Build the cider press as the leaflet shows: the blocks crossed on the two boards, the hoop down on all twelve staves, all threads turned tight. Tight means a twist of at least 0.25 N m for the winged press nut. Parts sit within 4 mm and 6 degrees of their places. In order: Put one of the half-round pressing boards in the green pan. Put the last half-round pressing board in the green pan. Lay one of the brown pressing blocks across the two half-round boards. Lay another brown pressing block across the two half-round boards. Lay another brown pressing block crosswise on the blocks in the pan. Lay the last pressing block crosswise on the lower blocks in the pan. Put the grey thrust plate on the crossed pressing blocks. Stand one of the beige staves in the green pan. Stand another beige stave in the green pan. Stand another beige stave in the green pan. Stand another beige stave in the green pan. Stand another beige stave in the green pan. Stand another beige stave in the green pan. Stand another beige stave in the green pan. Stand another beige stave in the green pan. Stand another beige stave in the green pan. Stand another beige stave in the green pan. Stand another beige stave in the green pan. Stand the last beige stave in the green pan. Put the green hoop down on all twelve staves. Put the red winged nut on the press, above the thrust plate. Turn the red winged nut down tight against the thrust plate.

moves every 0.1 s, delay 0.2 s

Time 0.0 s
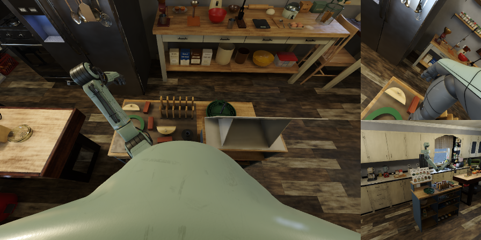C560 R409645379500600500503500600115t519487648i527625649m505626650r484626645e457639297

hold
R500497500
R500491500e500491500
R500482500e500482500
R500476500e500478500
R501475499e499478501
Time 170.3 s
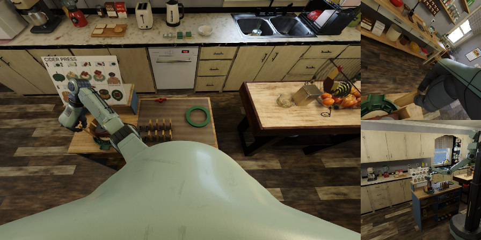C560 R362672334483598504441493419000t520544649i522568650m508554576r486552568e446629300

R501520501
R501508500
hold
hold
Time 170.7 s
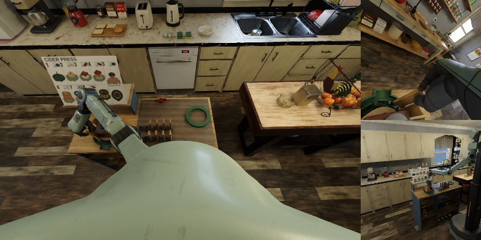C560 R362686335483598504441493419000t520544649i522568650m508554576r486552568e447630300

R500503500500502501500
R500508500
R500513500500502500500
R500516500500501500500
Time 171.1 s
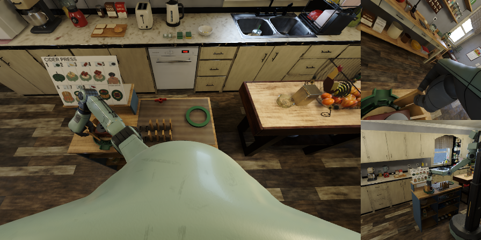C560 R362687335482598504440493420000t520544649i522568650m508554576r486552568e447631299

R500517499
R501516500
R500510500
hold
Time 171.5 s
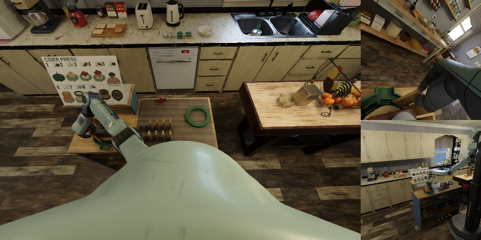C560 R362693334482598504439492421000t520544649i522568650m508554576r486552568e448631299

hold
hold
R500500500t501505498i501495498
Rt500499500i500499500
Ri500501500
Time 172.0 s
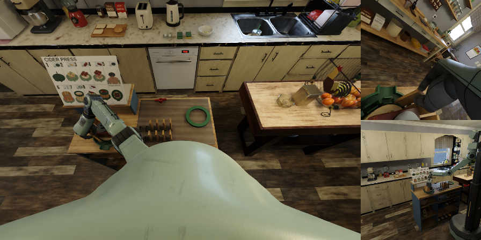C560 R362696335482598505439492421000t520544648i522568650m508554576r486552568e447631299

hold
Rt500499500i500501500
R501497500i500501500
R502486500t500495500i499505500m500500501r500500501
R505476501500502500500t500494500i499507500m500500502r500498505
R516478501499505499500i499506500m500499508r500499506
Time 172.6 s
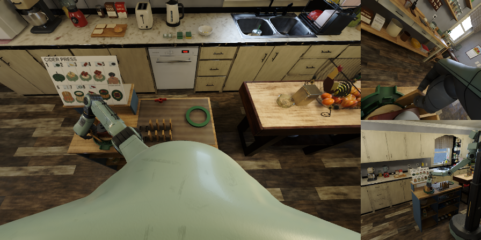C560 R362695334482598505439492421001t519542649i522570651m508554576r486552568e448631299

R528486501498508499500m500499506r500499506
R536490502498511498500m499499509r501499506
R545495503498514497500m499500506r501498505
R551501503498516497500m500500506r501498505
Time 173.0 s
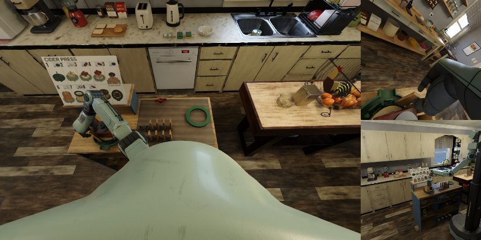C560 R369687335483598505434492426010t519536649i521577650m508553582r486551573e454638296

R554504503498516498500
R554503503497516498500m500500502
R555503503497517497500
R555504504497517497500
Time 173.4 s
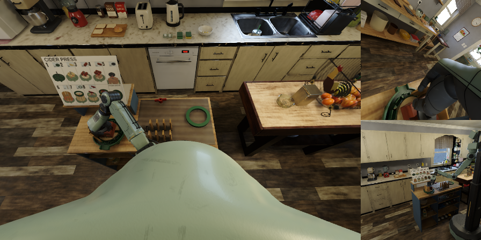C560 R390686336487599506418493443010t519536649i521577650m508553589r487548579e470650288

R555504504497517497500
R554504504497517497500
R554504503497517498500
R555504503496517498500
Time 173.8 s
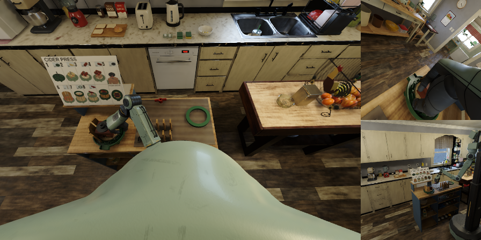C560 R414687338491599505406493466010t519536649i521577650m508552589r487548580e484658278

R555504504496517498500
R551505504497515498500
R540508503498512498500
R527511502498509498500
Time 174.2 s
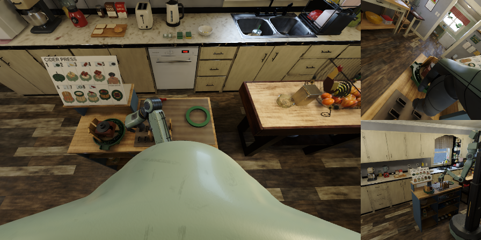C560 R437688339493600502401494491010t519536649i521577650m508552589r487548580e494662269

R514508501
hold
R500500500
hold
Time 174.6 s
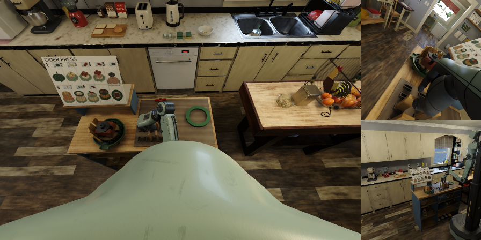C560 R450692340495600500400495505010t519536649i521577650m508552589r487548580e498663264

R500502500
R500509500
R500517500
R500519500
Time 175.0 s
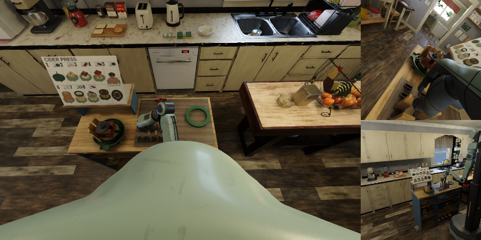C560 R450692340495600500400495505010t519536649i521577650m508552589r487548580e498663264

R500516500
R500509500
hold
hold
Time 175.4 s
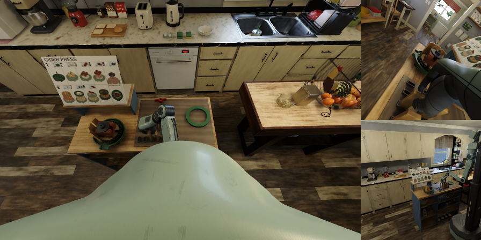C560 R450699340496600500400496505010t519536649i521577650m508552589r487548580e498663262

R500501500t500502500i500497500
Rt500505500i500494500
Ri500494500
Rt500505500i501493500
Rt500505500i501493500
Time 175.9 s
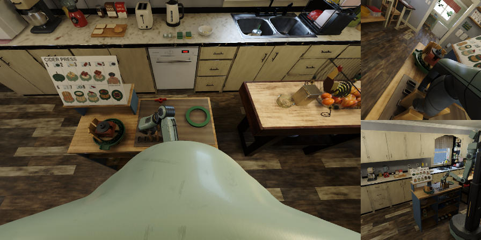C560 R450700340495600500400496505007t519537649i521574651m508552589r487548580e498664262

Rt500505500i501493500
Rt500501499i500496499
R500498500t501504498i501494497m500500499r500500499
R499488500t501509497i501491496m500500496r500500496
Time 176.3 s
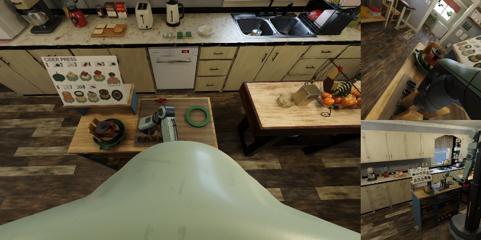C560 R450700340495600500400495505000t519542649i522568651m508552589r487548580e498664262

R496475502500502500500t502512496i502489496
R482471507500507500500m500500496r500500496
R466473511500512500500t501511497m500500496r500500497
R457476514500515500500t501510497m500500496r500500497
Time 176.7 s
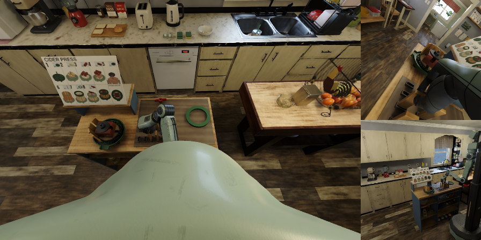C560 R449695340495600500400495506000t519542648i522567650m508553586r487548577e498663263

R454479516500517501500m500500496r500500497
R453480516500518501500m500500496r500500497
R453480515501518501500r500501497
R453480515501517501500m500500497r500501497
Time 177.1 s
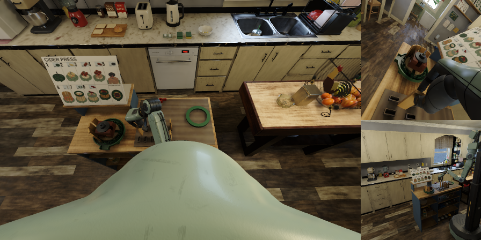C560 R432684346496600501404496527000t519543648i522567650m508553582r487548573e493662269

R453481516501517501500m500501497
R453480516501517501500r499501498
R453480516501517500500
R453481516501518500500
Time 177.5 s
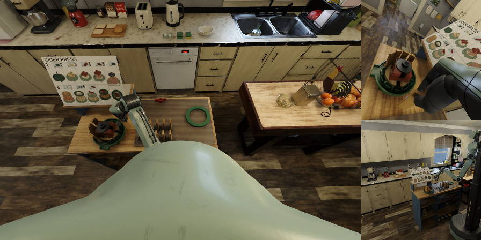C560 R411675353496600502414496551000t519543648i522567650m508553578r487549569e483658276

R452482516501518501500t502510497m500500499r500502499
R451486516501518501500
R451490517501518500500
R450493517501518500500
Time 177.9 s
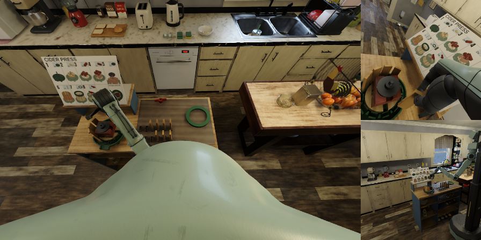C560 R391667360497600503431496572000t519543648i522567650m508554576r486551568e468651283

R452497516501518500500
R463510512501514500500
R476525508502509501500
R490537504
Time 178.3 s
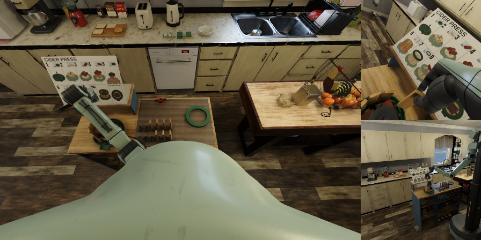C560 R369664368498600503453496588000t519543648i522567650m508554576r486552567e450639289

R499541502
R502538500
R502531500
R501518500500500500500
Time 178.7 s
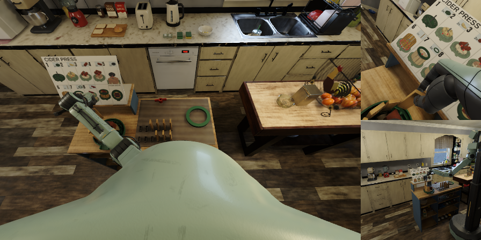C560 R362678370498600504460495592000t519543648i522567650m508554576r486552567e446637289

hold
hold
hold
R501504501501501500500
